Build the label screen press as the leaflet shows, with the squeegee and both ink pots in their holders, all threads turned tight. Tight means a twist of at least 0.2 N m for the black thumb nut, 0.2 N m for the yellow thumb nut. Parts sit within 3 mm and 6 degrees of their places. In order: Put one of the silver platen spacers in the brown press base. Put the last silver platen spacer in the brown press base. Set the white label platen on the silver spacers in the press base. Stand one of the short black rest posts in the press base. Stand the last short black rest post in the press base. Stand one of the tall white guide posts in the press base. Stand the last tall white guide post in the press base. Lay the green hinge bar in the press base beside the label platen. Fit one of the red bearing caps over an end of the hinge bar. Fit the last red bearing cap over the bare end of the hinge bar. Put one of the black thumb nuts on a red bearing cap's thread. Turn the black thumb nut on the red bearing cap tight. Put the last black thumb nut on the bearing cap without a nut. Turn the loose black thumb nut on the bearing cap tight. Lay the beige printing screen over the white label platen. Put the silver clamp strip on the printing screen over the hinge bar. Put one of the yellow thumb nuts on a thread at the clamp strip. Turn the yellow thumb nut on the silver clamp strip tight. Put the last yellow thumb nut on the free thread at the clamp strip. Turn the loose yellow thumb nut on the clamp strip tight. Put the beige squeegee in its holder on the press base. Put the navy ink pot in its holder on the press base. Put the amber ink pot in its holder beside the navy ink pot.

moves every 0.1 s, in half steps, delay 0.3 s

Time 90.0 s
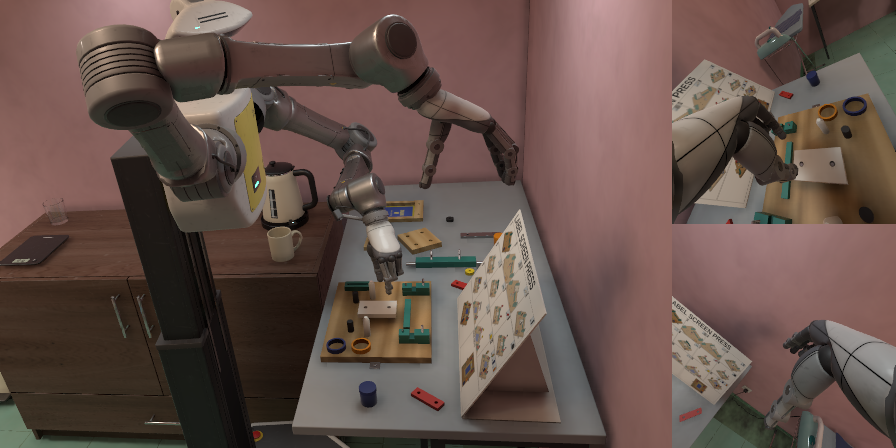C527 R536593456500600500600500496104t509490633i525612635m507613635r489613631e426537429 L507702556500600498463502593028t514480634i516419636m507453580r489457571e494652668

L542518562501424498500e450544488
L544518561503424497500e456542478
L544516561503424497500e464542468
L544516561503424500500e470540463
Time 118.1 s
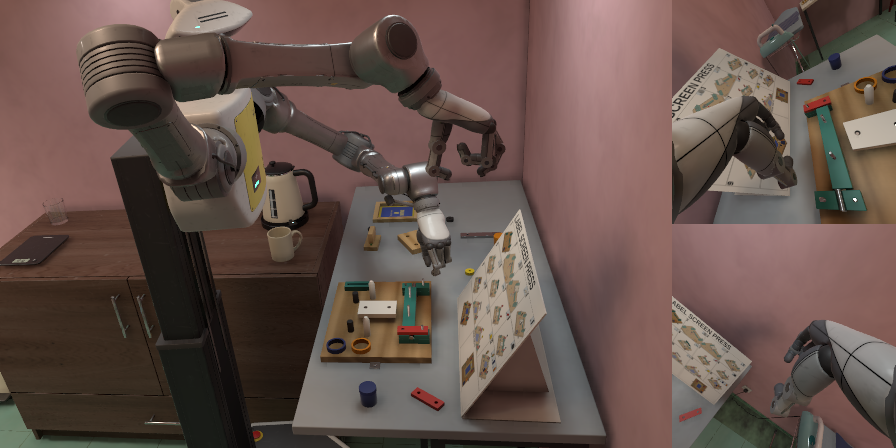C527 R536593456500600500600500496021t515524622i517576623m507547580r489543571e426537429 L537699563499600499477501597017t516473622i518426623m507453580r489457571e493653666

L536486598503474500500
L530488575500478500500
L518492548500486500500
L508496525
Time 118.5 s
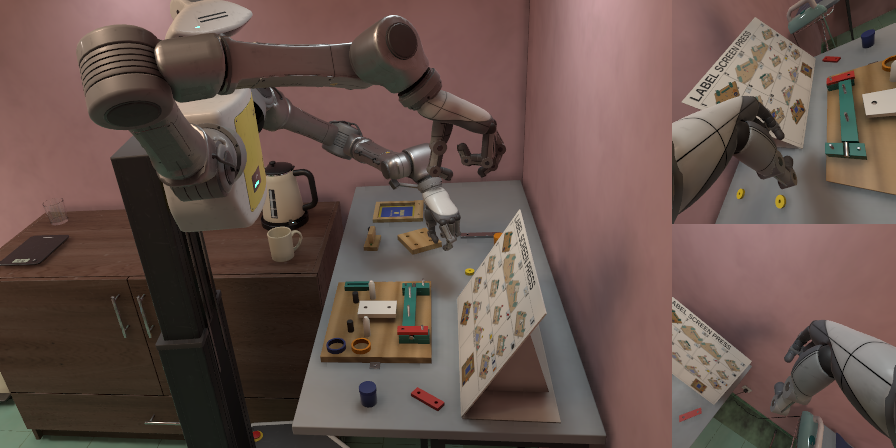C527 R536593456500600500600500496022t515524622i517577623m507547580r489543571e426537429 L547696586500600499456501590017t516473622i518426623m507453580r489457571e486649681

L502498507501498498500
hold
hold
hold
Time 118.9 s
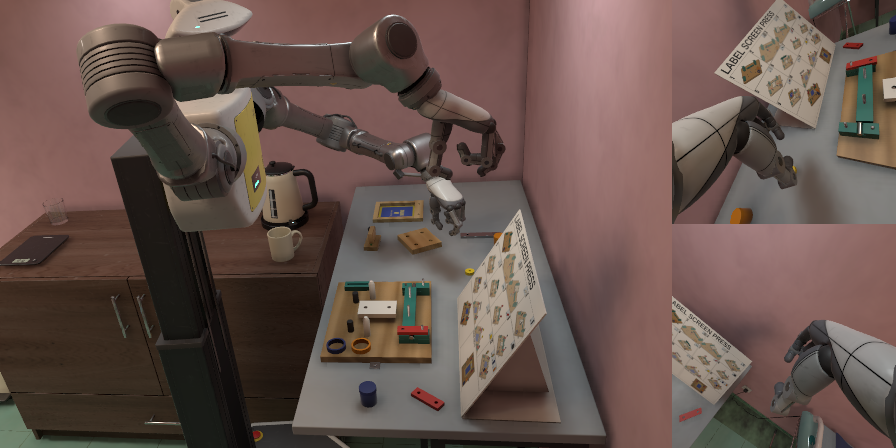C527 R536593456500600500600500496022t515524622i517577623m507547581r489543571e426537429 L552694598500600499446501584017t516473622i518426623m507453580r489457571e482645687

hold
hold
R493496502
hold
R493498502
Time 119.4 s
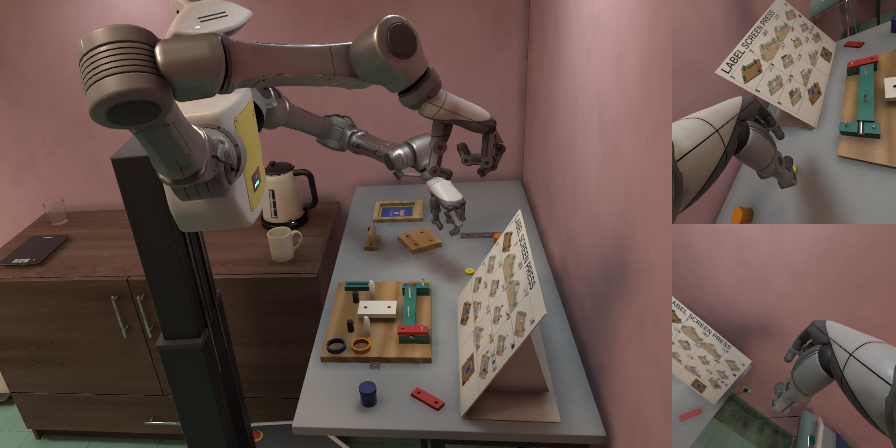C527 R536593456500600500600500496022t515524622i517577623m507547581r489543571e426537429 L552694598500600500445500584017t516473622i518426623m507453580r489457571e482646686

hold
hold
hold
R497500497
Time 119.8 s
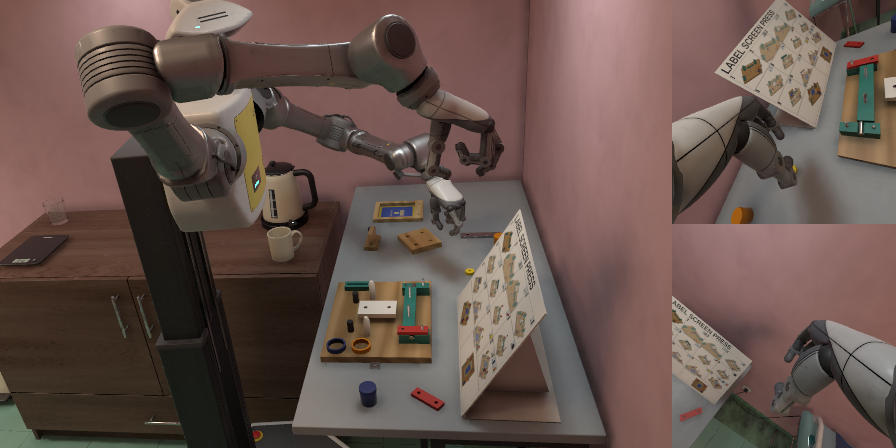C527 R536593457500600500600500496022t515524622i517577623m507547581r489543571e425537429 L552694598500600500445500584017t516473622i518426623m507453580r489457571e482646686

R498510490500498500500
R496524479500496500500
R496540466499494502500e504542470 L497498500
R495558458499490502500e507560459
R495574452500488503500e505574455
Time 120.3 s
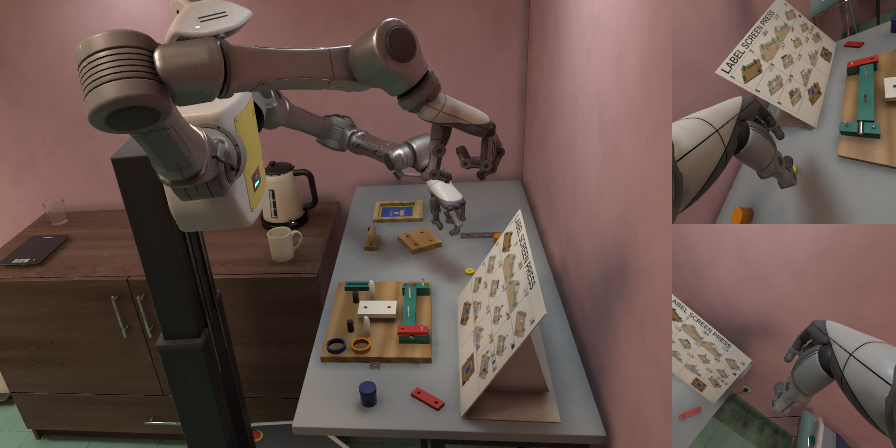C527 R536595455500600500600500497022t515524622i517577623m507547581r489543571e425538428 L552694598500600500445500584017t516473622i518426623m507453580r489457571e482646686

R493590451500486503500
R489608456499484502500
R485622465497482503500e501614457
R480638474499478504500e499620466
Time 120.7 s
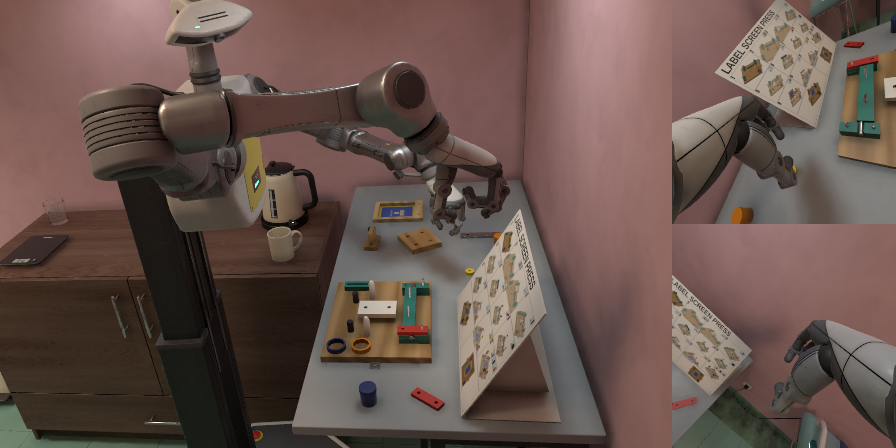C527 R536609445498600500600502505022t515524622i517577623m507547581r489543571e426552419 L552694598500600500445500584017t516473622i518426623m507453580r489457571e482646686

R479648488499476504500e501634473
R479656507499474502500e502652481
R480654525499472502500e505656494
R478652544500472500500e504656508
